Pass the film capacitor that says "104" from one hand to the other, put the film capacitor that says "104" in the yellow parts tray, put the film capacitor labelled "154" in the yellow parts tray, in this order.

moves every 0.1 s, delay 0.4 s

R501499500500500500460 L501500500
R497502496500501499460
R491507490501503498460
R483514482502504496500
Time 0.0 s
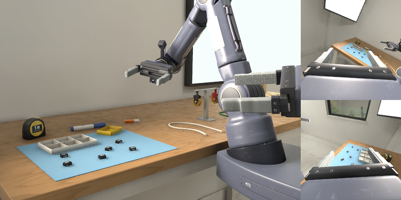C509 R490522497453521414412482544110e549455500 L533518381410509543539474588110e637454367

R476519475503506495460
R470522469504508493460
R467523467504509492460
R465525465505509492468
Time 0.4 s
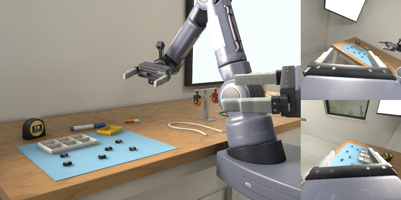C509 R486525493451524416413484546093e549455499 L533518381410509543539474588110e637454367

R465526465505509492500
R465526465505510492500
R466526465504510492500
R466526466504509492500 L501499500
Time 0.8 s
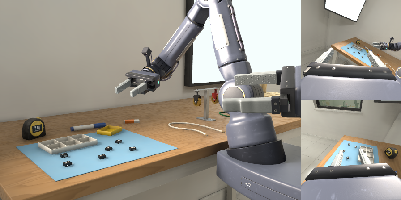C509 R473535480445533423417490555035e549455499 L533518381410509543539474588110e637454367

R466527467505509492500
R467527468505509492500
R470527471504509493500
R474525474503508494500
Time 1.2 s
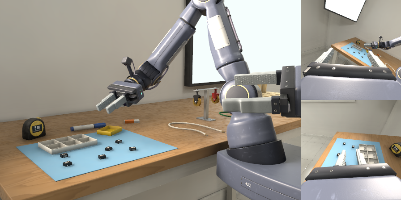C509 R458545465440544433424495565032e542458502 L533518381410509543539474588110e637454367

R479522480503506495500
R484518486503505496500e477514500
R489515490502504497500
R495509495
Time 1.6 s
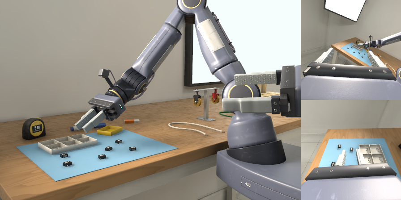C509 R446557453438554443431499573032e528464503 L533518381410509543539474588110e637454367

hold
R500500500
hold
hold
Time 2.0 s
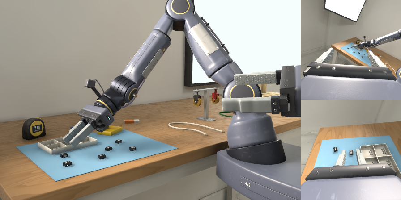C509 R440564448438558447435500576032e521469502 L533518381410509543539474588110e637454367

hold
hold
hold
hold
R502498501
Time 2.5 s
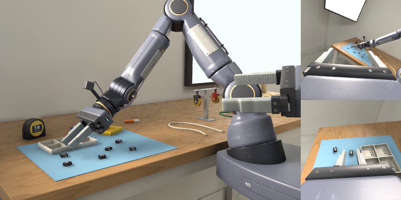C509 R440564448438558448435500576032e520469502 L533518381410509543539474588110e637454367

hold
hold
R501499500
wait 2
R500500499500501500500
R497503497
R495505495
R494507495
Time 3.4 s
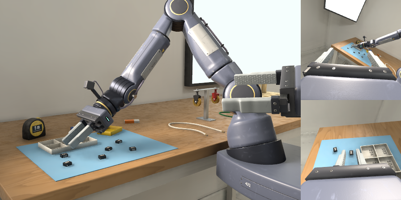C509 R440564448438558448435500576032e521469502 L533518381410509543539474588110e637454367

R496506497
R498506498
R499504499
R501503500500500500478
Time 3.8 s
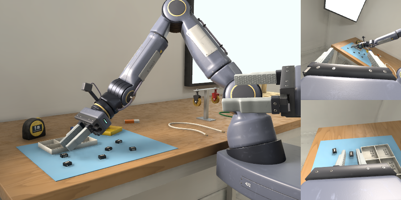C509 R438566446438558448436500577032e518470501 L533518381410509543539474588110e637454367

R501502500
R501502500
R501501500
hold
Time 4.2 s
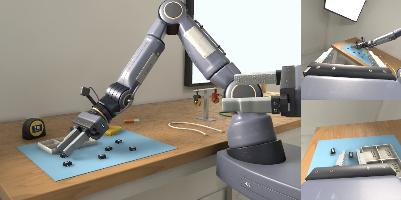C509 R437568446438558448436500577032e516472500 L533518381410509543539474588110e637454367

hold
R501498500 L500500501500500500460
R503490501500500500496 L497501504502500498460
R504482502499501499500 L492503508504499496460
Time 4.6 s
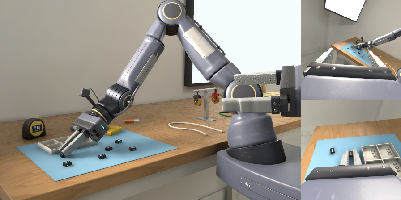C509 R438569446438558448436500577013e515472500 L533518381410509543539474588110e637454367

R505482503495504495500 L486505514507498493500
R505488503491507492500 L481507518509498491460
R505490504489509490500 L478509521511497489460
R506490504488509489500 L476510521512497488460
R507491505487509488500 L475510522512497488469
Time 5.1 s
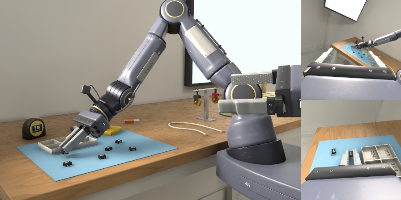C509 R438564446438559448437502578013e519470502 L531519383410511543538469587098e634454366

R508492505487510488500 L475510522512497488500
R508492506487510488500 L475510523512497488500
R509492505487510488500 L475510522512497488500
R509493506487510488500 L474511523512497487500
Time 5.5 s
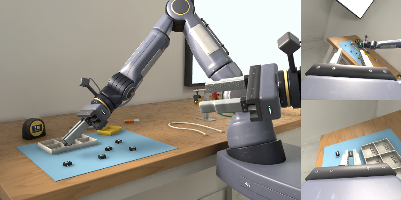C509 R440561448440559446449523583013e523468505 L520523392411519542528450582041e624454365

R509493505487510488500 L475511522512497487500
R509493506487510488500 L475511522512497488500
R510494505487510488500 L475510522512497488500
R510494506487510488500 L474511522512497488500
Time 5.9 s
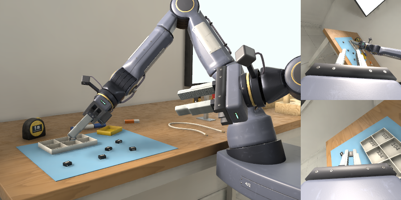C509 R443558450443559444467546582013e527465504 L509528401413527542514432572031e611455366

R510494505488509489500 L475510522512497488500
R510495505488509489500 L476511522512497488500
R511495505487510488500 L476510523512497488500
R511495505487510488500 L476510523512497488500
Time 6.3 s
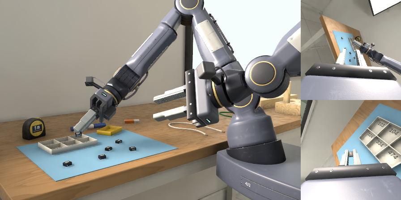C509 R447555452444558441488565575013e531463503 L498532410417535544498420560031e598458367

R511495505487509488500 L476510524512497488500
R511495505488509489500 L477510523512497488500
R511494506488510488500 L477510524513497488500
R511495506487510488500 L478510524512497488500
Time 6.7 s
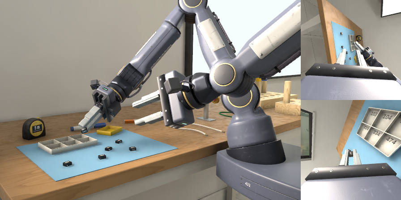C509 R451554455446557438510577563013e534462503 L487537420422541547481413544031e586464366

R511495505487509489500 L478510525512497488500
R511495504487509489500 L479509527512497488500
R511495504488510489500 L480509526512497488500
R511495505488509489500 L483507526511498489500
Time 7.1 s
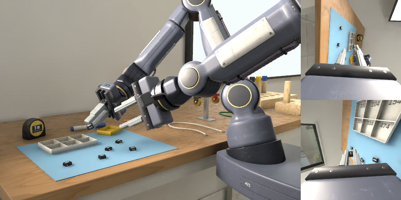C509 R454552457446555436531583545013e537460502 L477542430427546551463411527031e573476362

R510495504489508489500 L486506524510498490500
R508495503490507491500 L490505521509498492500
R508495502492506493500 L493504520508498494500
R506496502494505495500 L497501515505498495500
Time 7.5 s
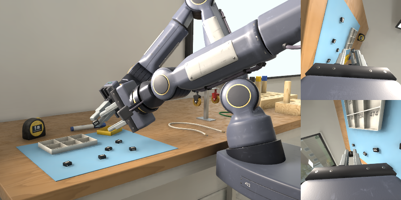C509 R459550459446552434550583524013e540459502 L467546441434549557447416511031e561490361

R504497502496504496500 L499500511504499496500
R503498501 L500500505
R502499500499500499500
hold
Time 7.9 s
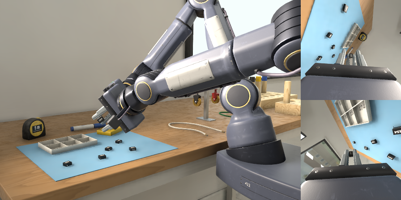C509 R462548461446549432562578508013e542458501 L463549450438549561438422499031e555496365

hold
hold
hold
hold
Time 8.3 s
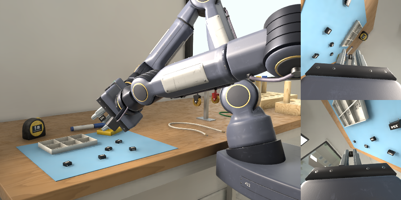C509 R462548461446549432564577504013e542458501 L462549452439549562435424497031e555497365

hold
hold
R502499499 L502498500
L503498500
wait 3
L500499503
L500499507500499500500
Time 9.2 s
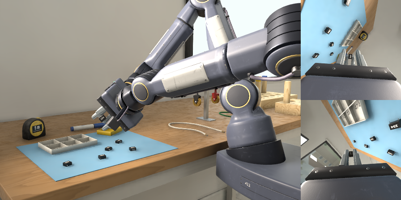C509 R462548461446549432564577504013e543458501 L463549452439549562435424497031e555497365

L500499509
L501499509500499501500
L501499507
L501499506
L500499504
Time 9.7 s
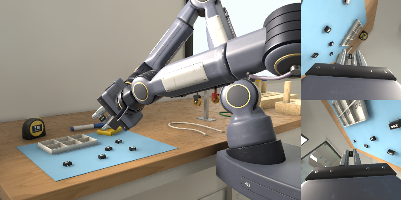C509 R462548461446549432564577504013e543458501 L462549454438549561435424496031e554496368

L501499504500500500478
L501499503
L501499502
hold
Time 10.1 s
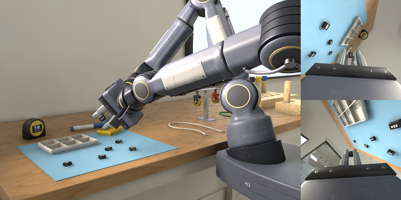C509 R462548461446549432564577504013e543458501 L462549456438549561436423496031e554495371

hold
L501499500
hold
L501499500500500500497
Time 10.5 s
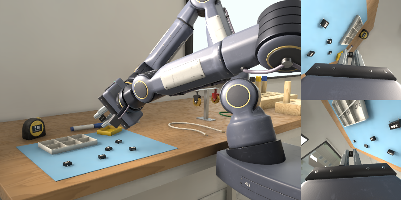C509 R462548461446549432564577504013e543457501 L462549458438549561436423496013e554495372

L501499500500500500497
L501499500500500500497
L501499500500499500505
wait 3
R501499499500500500519
hold
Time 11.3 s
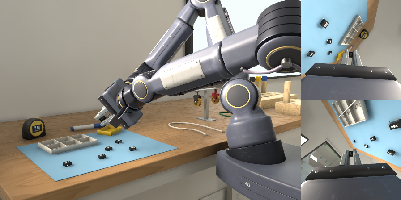C509 R462548461446549432564577504013e542458501 L462549458437549561436423496013e554494372

hold
hold
hold
hold
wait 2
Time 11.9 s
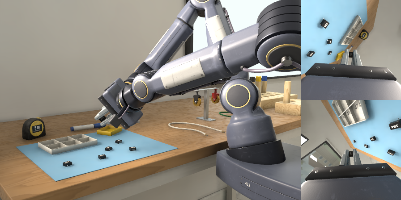C509 R462548461446549432564577504024e542458501 L462549458437549560436424496013e554494373

R502499506 L502499502499501501500
R504498515 L503500505498502502500
R505497524503500501500 L503500509495503504500
R507496528508499503500 L502500512491505506500
R510496530514498504500 L502499514487507507500
R513496531517497504500 L502500516486508508500
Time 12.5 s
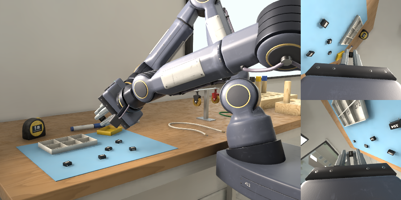C509 R462548462446549432564576504032e543457501 L462549458437549561436423497013e554494373

R514496531519496505500 L501500516485508509500
R515496530519496505500 L501501517485508509500
R516496528519496505500 L501500517485508509500
R516497528518497505500 L501500517486508509500
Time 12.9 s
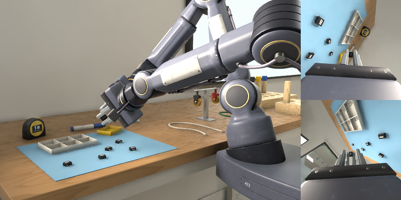C509 R465547474445556438561578516032e549455499 L462549463438552559443419513013e553493380

R517497527518497505500 L501500518486508509500
R518496527519497505500 L501500518485508510500
R519496527519496505500e518496483 L501500518485508510500
R518496528519496505500 L501501517485508509500
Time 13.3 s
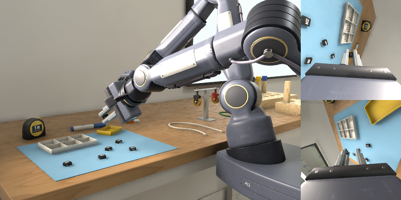C509 R471546486444567451554575539032e558452494 L462550471438557554456418536013e552492388

R518497526518497504500 L501502517486508509500
R519496526519497505500 L502501518486508509500
R520496526519497505500 L502501518486508509500
R520496526519496505500 L502501518485508509500
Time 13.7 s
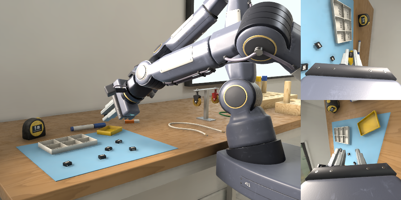C509 R478545498440573467546565561032e566450488 L462550478436559549473423557013e552492397

R519497525518496504500 L501501517485508509500
R519497525518497505500 L501502517486508509500
R519497526518497505500 L502503518486508509500
R519496526519497505500 L502503518485508509500
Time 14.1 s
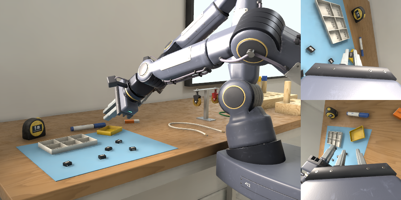C509 R485543509436575484539549578032e573450482 L462551485435561544490435575013e553494406

R519497525518497505500 L502504518485508509500
R518497524518497505500 L502504518486509510500
R516498521516497504500 L502505517486509510500
R514498518514497503500e512503505 L502506517485508509500
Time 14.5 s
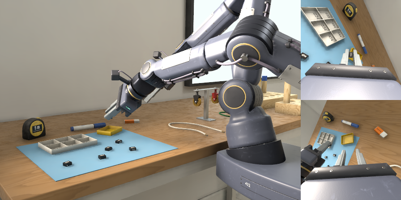C509 R493542520431573500532530590032e580451479 L462553493432562539506451587013e553497415

R511498514510498502500e509503505 L501507515486507508500
R508498511508499502500e509503506 L502508515487508508500
R505498507505499501500e507503506 L502507511488507508500
Re503501503 L502507509490506507500
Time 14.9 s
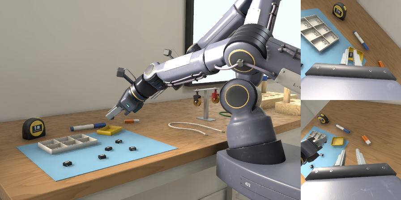C509 R499542529426566514526509596032e587452481 L462555500428560535522473594013e554501424

L501507506493504505500
L501508503496503503500
L501506502
hold
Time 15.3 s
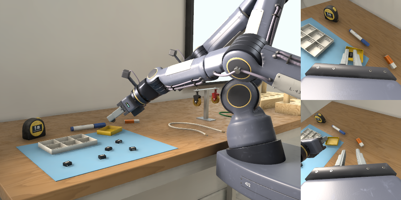C509 R502541534425563519524500597032e590453483 L462558506425559531534493594013e556505430

L501501500
hold
hold
L501499499
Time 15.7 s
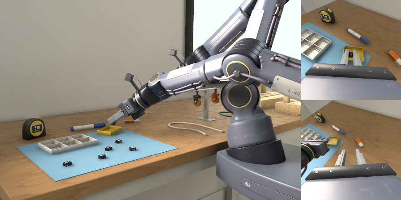C509 R502541534425563519524500597032e590453482 L462561508424557531538500593013e556507432

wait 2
L500503499499500500500
L498507500
L497510500
L497509500
L498509499500499501500
L499507499
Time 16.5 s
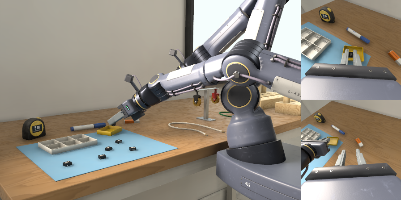C509 R502541534425563519524500597032e590453482 L462563507424558530538500593013e556508433

L501506500
L501504500500500500510
L501502500500500500508
hold
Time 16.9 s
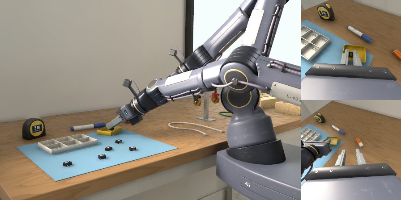C509 R502541534425563519524500597032e590453482 L460567508424557530537501593013e555511434

hold
hold
hold
hold
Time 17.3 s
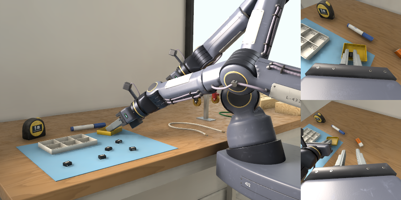C509 R502541534425563519524500597032e590453482 L460568508424558530537501593017e555512434

hold
L502493497
L504486495500500500511
L507481489500501500500
L511480482501503500500e503466481
L514483471501506501500e506457473
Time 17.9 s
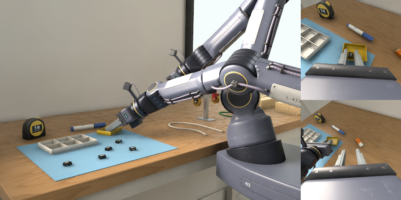C509 R502541534425563519524500597032e590453482 L460568508424558530537501593021e555512434

L517487462501509502500
L517495461501509502500
L515500465501508501500e508473475
R501500500 L515506468501508500500e498485465
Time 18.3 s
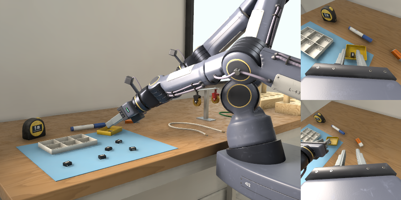C509 R502541534425563519524500597032e590453483 L463561503424557532539500592032e557498426

L514509469501508500500e488497452
L511511475501507500500e484507453
L508511483500505501500
L505509492500503501500
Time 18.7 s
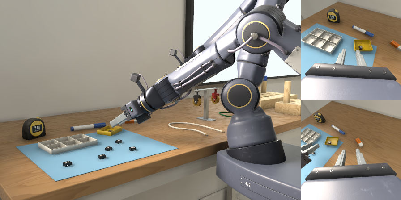C509 R502541534425563519524500597032e590453483 L470559488427554542550500586032e560486414

L503505497
hold
hold
hold
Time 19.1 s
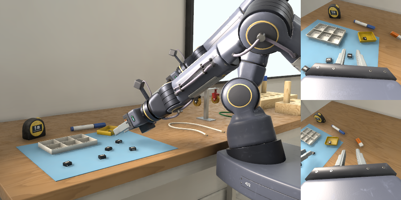C509 R502541533425563519524500597032e590453483 L474563479431554549557500582032e554489398

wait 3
L498501502
L496504504
L495506505500501500500
L494507504
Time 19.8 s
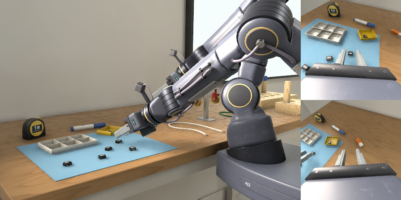C509 R502541534425563519524500597032e590453483 L474564478431553549558500582032e554490398

L496506502
L499505501
L500504500
L500503500501500501482
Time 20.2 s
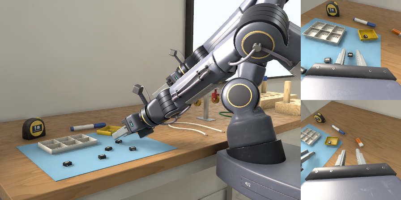C509 R502541534425563519524500597032e590453483 L471567480432554550559500581032e553492400

L501502500
L501502499500500500500
hold
hold
